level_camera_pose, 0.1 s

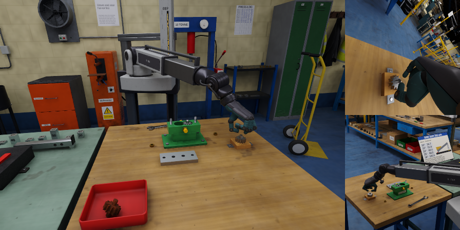R 265 344 667, -8 99 -15, 89 0 -47, 3, tips 18 32 103, 18 63 104, 7 36 86, -8 31 77, -18 32 70. Base. Camera 394, -1 36 93, 100 2 0
R566586417492599485589500453003t500500500i500500500m500500500r500500500l500500500 B500500500

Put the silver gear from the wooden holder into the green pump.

R566589417492598485589500454001t500501500i500497499m499499499r500500499
